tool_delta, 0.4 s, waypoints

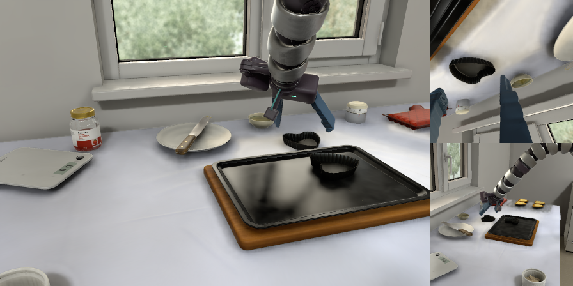R 175 301 863, 11 75 65, -96 -9 27, 116. Camera 370, 0 39 92, 100 1 0

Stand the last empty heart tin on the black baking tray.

R519494536499500499500
